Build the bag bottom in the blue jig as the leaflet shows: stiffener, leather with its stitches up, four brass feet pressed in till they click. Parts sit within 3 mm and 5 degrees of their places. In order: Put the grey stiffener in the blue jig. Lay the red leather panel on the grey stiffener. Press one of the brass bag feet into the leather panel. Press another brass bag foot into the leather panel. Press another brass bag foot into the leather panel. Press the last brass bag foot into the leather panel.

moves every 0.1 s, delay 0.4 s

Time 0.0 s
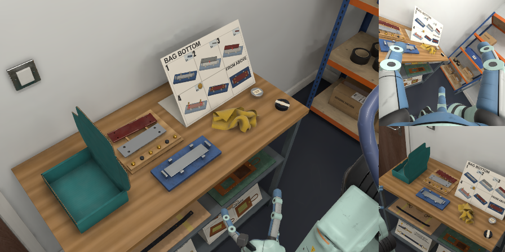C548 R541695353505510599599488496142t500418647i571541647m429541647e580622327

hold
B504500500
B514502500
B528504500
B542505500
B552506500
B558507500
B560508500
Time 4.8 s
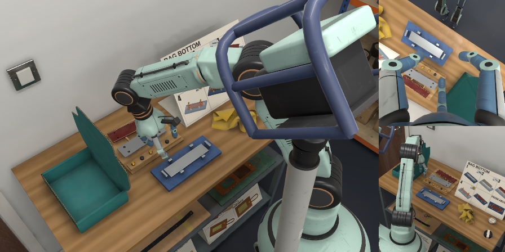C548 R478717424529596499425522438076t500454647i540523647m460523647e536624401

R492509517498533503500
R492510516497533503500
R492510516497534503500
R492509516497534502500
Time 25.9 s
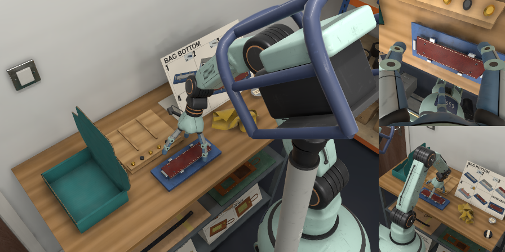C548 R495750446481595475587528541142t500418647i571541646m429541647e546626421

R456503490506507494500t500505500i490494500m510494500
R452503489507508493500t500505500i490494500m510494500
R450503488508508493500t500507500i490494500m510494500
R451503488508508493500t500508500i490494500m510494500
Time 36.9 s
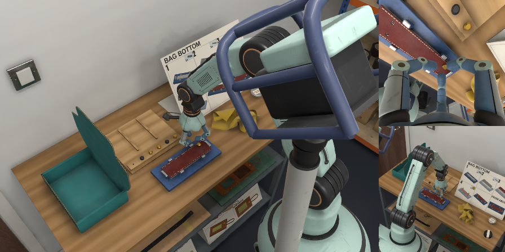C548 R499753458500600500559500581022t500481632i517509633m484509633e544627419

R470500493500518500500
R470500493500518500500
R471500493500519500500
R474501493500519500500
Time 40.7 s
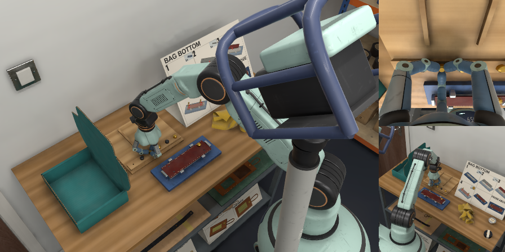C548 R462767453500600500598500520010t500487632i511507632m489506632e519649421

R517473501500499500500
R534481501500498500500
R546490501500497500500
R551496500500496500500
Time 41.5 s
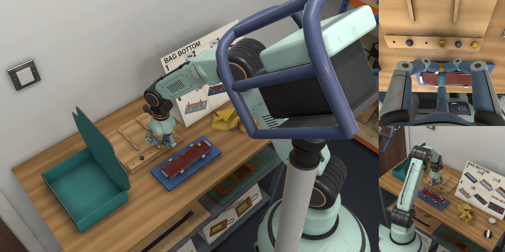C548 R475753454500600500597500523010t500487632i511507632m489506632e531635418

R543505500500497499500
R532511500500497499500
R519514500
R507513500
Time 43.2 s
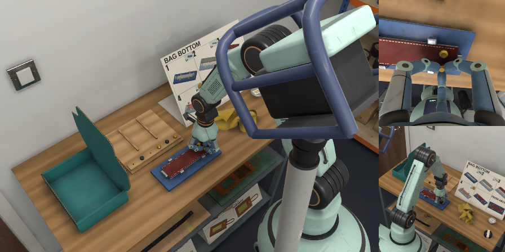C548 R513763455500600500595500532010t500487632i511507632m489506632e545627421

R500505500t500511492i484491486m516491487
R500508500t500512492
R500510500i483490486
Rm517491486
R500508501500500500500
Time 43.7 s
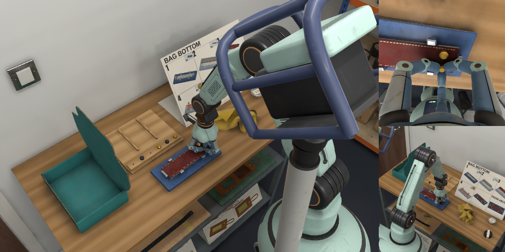C548 R513764455500600500595500532010t500487632i511507632m489506632e544628422

R500505501
R500502501
R500499501
R500496501
R500496501
hold
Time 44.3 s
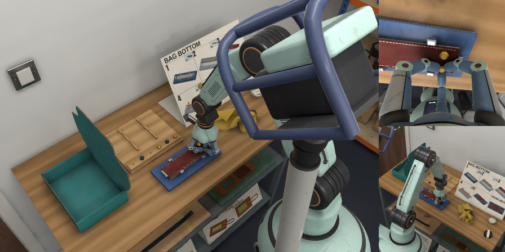C548 R513764455500600500595500532010t500487632i511507632m489507632e544628422

R500499500
hold
hold
hold
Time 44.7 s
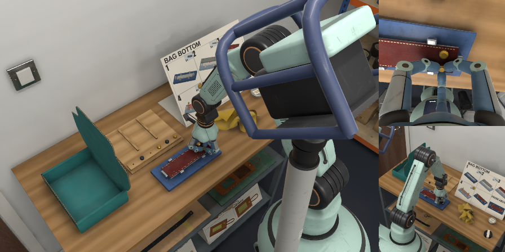C548 R513763455500600500595500532010t500487632i511506633m489506632e545628422

R500501500
R500503500t500509493i487492489m513493490
Rt500503498i495497497m505497497
R500502500t500499500i501500500m499500500
Rt500496500i503502500m497502500
Rt500494500i505503500m495503500
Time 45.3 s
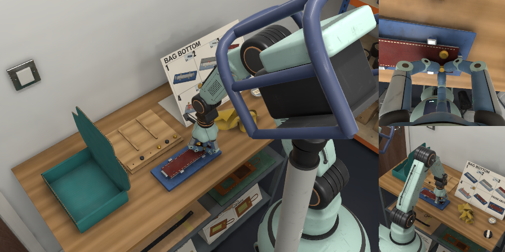C548 R513763455500600500595500532010t500487632i511506633m489506632e545627421

Rt500494500i506503500m495503500
Rt500497500i504502500m497502500
R500499500i501501500
R500494500
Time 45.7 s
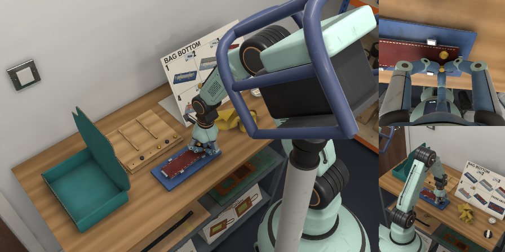C548 R513764455500600500595500532012t500486632i512507633m488507632e544628422

R499488501
R496479501
R489473500500501500500
R473480501500503500500
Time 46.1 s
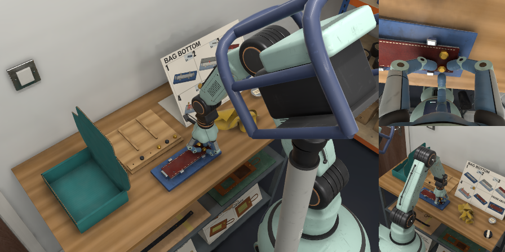C548 R513764455500600500595500532023t500480632i517510633m483509632e544628422

R458492502500504500500
R450499503500504499500
R448501502500505500500
R450501502500505501500
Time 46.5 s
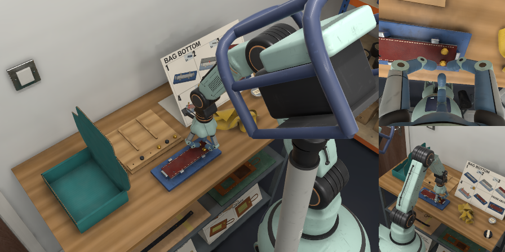C548 R510755455500600500595500531023t500480632i516510633m483510632e548624418

R453502502500505501500
R464509501
R474516501500502500500
R487517501
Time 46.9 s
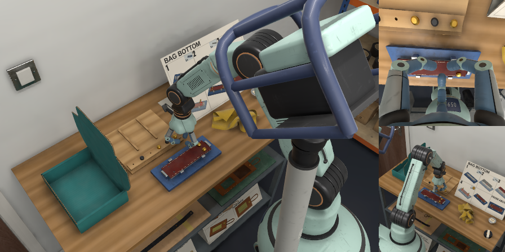C548 R490753456501600500597499525023t500480632i516510633m483510632e539629418

R495514500
R500508500
R501503500500500501500
hold
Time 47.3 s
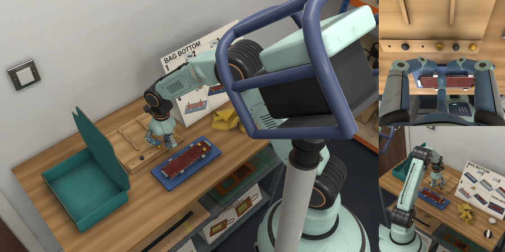C548 R474757456501600500598499520023t500480632i516510633m483510632e529638420

hold
hold
R496503504
R493506508
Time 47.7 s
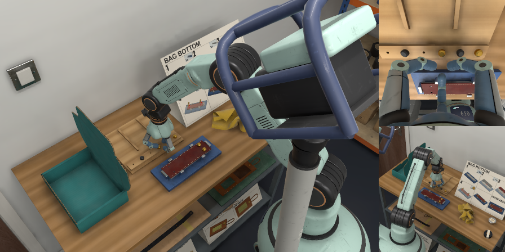C548 R473761456500600500598500520023t500480632i516510633m483510632e527641421

R492510509
R493511509
R496512506
R498509502
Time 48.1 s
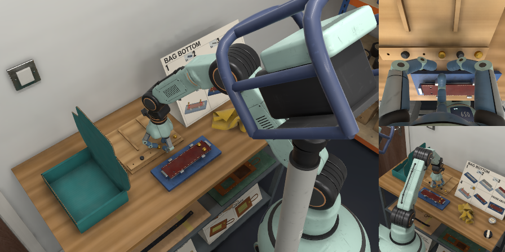C548 R472762457500600500598500520023t500480632i516510633m483510632e526641422

R500505500
R500502500
hold
Rt500505500i496497500m504498500
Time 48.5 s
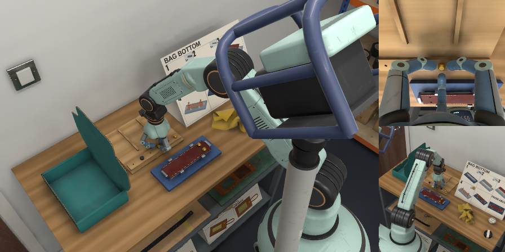C548 R469766460500600500598500520023t500480632i516510633m483510632e523646424

hold
Rt500505500i496497500
Rt500504500i496497500m504498500
Rt500504500i496498500m504498500
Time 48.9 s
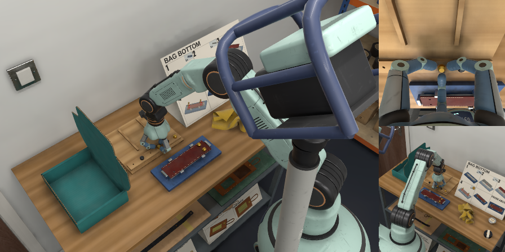C548 R469767460500600500598500520022t500481632i516510633m483510632e523647425

Rt500499500i495498500m500500501
Rt500502498i495498496m504497497
hold
Ri497498496
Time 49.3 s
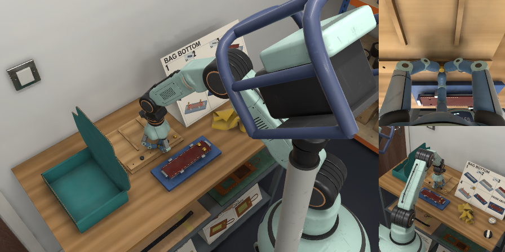C548 R469767460500600500598500520012t500487633i512506633m488507633e523647425

Ri498498498
Rt500503498i497497498m505497497
Ri496497497m505497496
Rt500504497m506496496
R500499500t500505497i495496496m507496495
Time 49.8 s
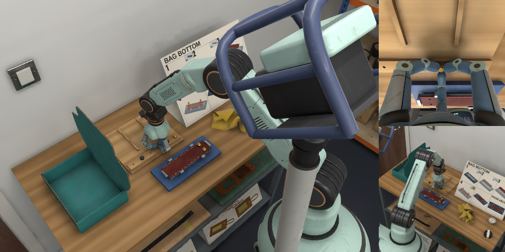C548 R469767460500600500598500520010t500486632i510506632m488507632e523647425

R500494500
R500487500t500506496i493496495m508495494
R501475498
R502467496500499500500
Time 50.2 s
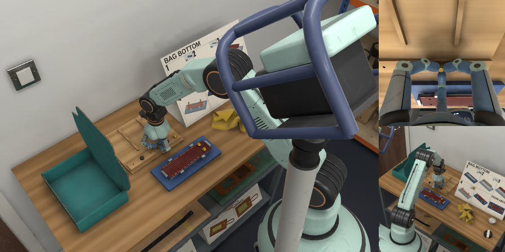C548 R469767460500600500598500520010t500486632i510506632m488507632e523647425

R503474492500493500500
R504486489500487500500
R505494486500483500500
R507498485499482499500
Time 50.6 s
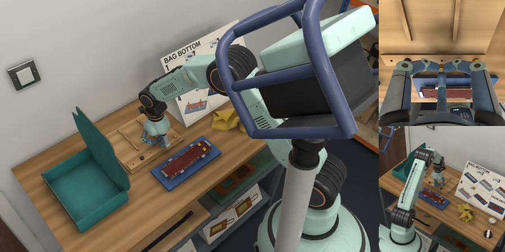C548 R469759460500600500598500520010t500487632i510506632m488507632e525643423

R508500484499481499500t500507496i492495495m509494493
R507500482500481500500
R507499482500481500500t500508495i492495494m510493492
R508500482499481500500i491494493
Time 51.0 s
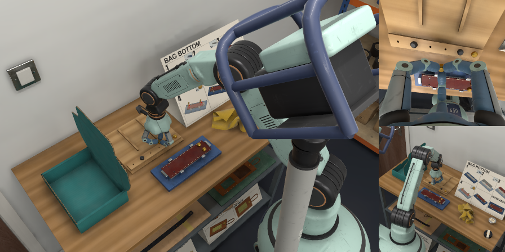C548 R472753455500600500592500539010t500487632i510506632m488507632e529637419

R508500482499481500500
R507500483500481500500t500508494m510493491
R507500484500481500500t500509494m511492491
R506501486499482500500
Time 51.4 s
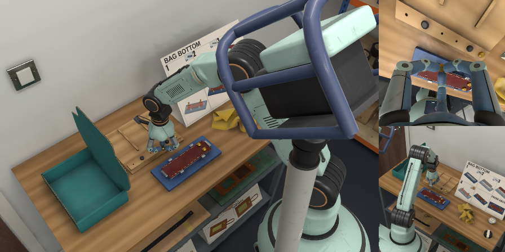C548 R475753447500600500577500564010t500487632i510506632m488507632e531634416

R505505488499485500500
R505509489500489500500t500509493i490493492m512492490
R503513492500494500500
R502514496t500510493
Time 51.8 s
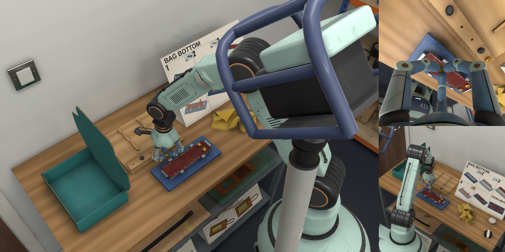C548 R478753440500600500556500583010t500487632i510506632m488507632e533630412

R501510499m512491490
hold
hold
hold
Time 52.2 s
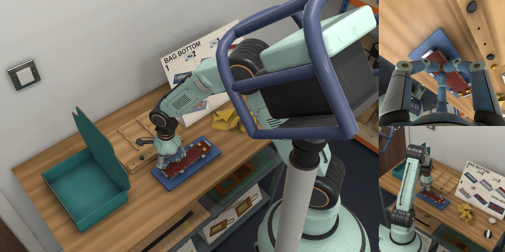C548 R480758436500600500544500590010t500487632i510506632m488507632e532630411

hold
R499504500
R499508500
R500510500
R500509500
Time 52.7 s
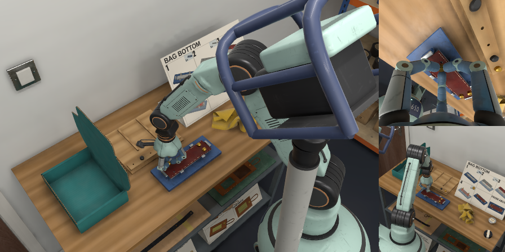C548 R480759436500600500544500590010t500487632i510506632m488507632e531631412

hold
R500501500
hold
hold
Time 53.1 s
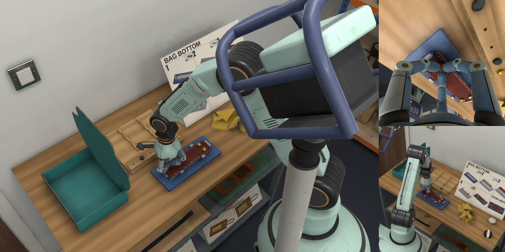C548 R480762436500600500544500590010t500487632i510506632m488507632e530633412

R500503500t500512491i487491489m514489486
R500506500i486491489m515489486
R500508500t500513491
R500510500
R500510500t500512492i484491487m516491487
R500509500
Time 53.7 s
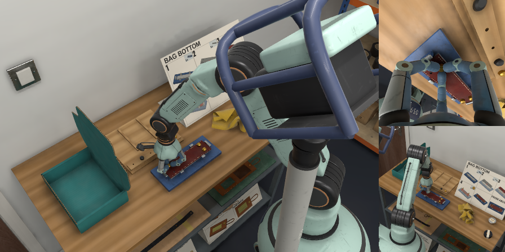C548 R480763436500600500544500590010t500487632i510506632m488507632e529634413

R500506500
R500503500
R500499500
R500497500
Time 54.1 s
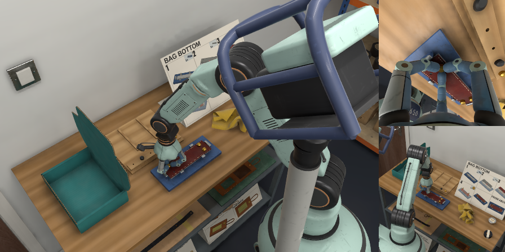C548 R480764436499600500544500590010t500487631i510506631m488507631e529634413

R500496500t500511493i486492489m514492489
Rt500509494i489494491m512493491
hold
hold
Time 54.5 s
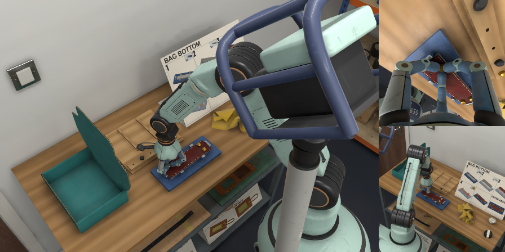C548 R480764436500600500544500590010t500487632i510506632m488507632e529634413

hold
R500501500
R500503500t500506496i491495494m509495493
R500503500t500502499i497498498m503498498
R500502501t500499500i501501500m499501500
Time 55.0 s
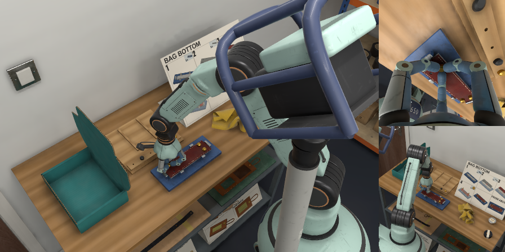C548 R480763436500600500544500590010t500487632i510506632m488507632e529633413

Rt500497500i503502500m497502500
Rt500495500i505503500m495503500
Rm496502500
Ri503502500
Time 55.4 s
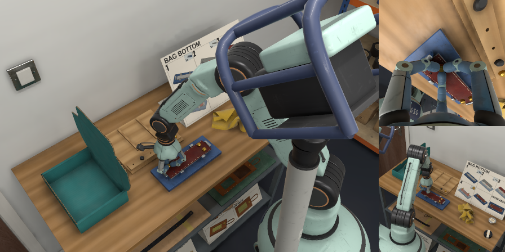C548 R480764436500600500544500590010t500487632i510506632m488507632e529634413

R500499499t500499500
R500493499i502501500
R500486501i501501501
R502478505500502500500
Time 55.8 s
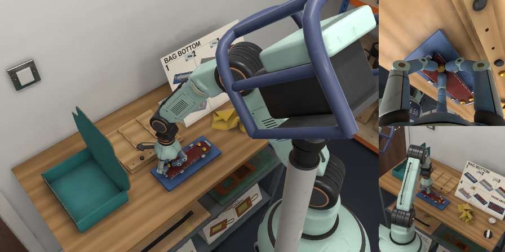C548 R480764436500600500544500590020t500482632i514508632m484509632e529634413

R503475510500504500500
R503482514500510500500
R503493517500516500500
R505499520500518499500
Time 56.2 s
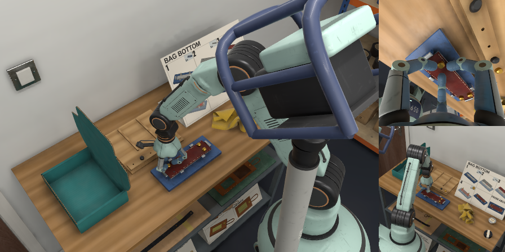C548 R480761436500600500544500590021t500481632i516509632m484509632e530632412

R506500522500518499500
R506500524500519500500
R506501524500519500500
R506501523501519500500
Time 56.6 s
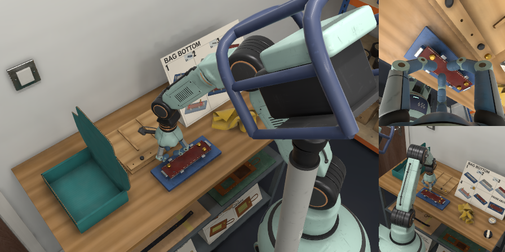C548 R481753441500600500557500582022t500481632i516510633m484509632e535629413

R505500523501518500500
R506500523500518500500
R506500524500519500500
R505501520501518499500
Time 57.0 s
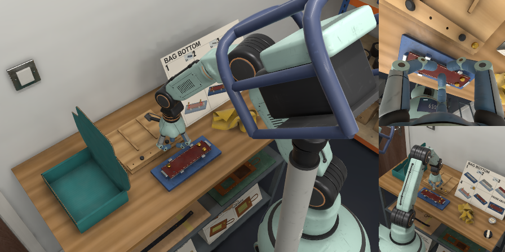C548 R484753453500600499580500561022t500481632i516510633m484509632e536631417

R504503516501517499500
R503508514500513500500
R503513514500508500500
R503516509500504500500
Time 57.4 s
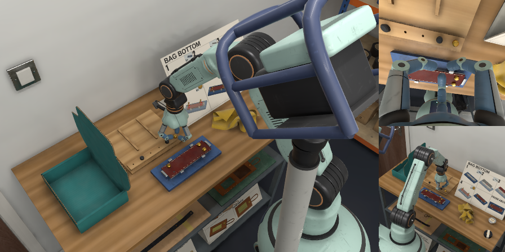C548 R486753463500600499593500536022t500481632i516510633m484509632e536633422

R501514504
R500509501
R500503500
hold
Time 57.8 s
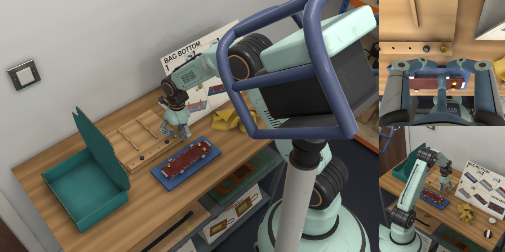C548 R488758469500600499598500520022t500481632i516510633m484509632e535636426

hold
hold
R496503504
R493507507
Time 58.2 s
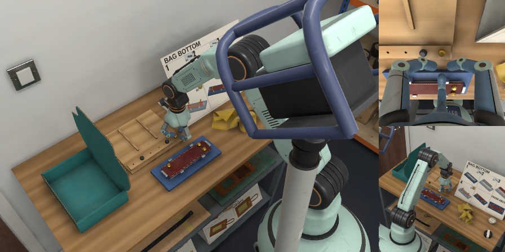C548 R488761469500600499598500519022t500481632i516510633m484509632e534639428

R492510509
R492511509
R495512506
R498510502
hold
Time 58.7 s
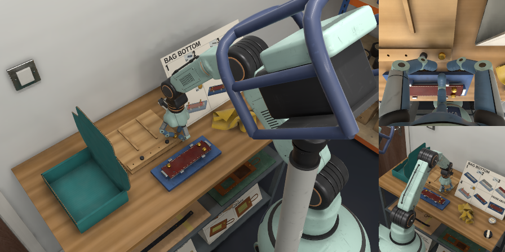C548 R487762470500600500598500519022t500481632i516510633m484509632e533640429

R500501500
hold
Rt500505501i496497500m504498501
hold
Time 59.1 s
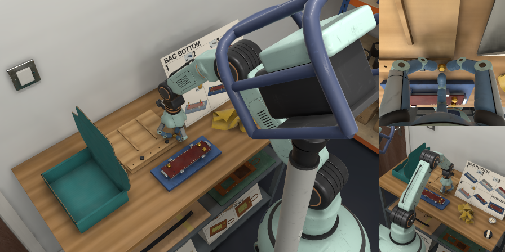C548 R484767473500600499598500519022t500481632i516510633m484509632e530645431

Rt500505500i496497500m504498500
Rt500505500i495497500m505497500
Rt500505500i495497500m505497500
Rt500501498i497499498m503498498
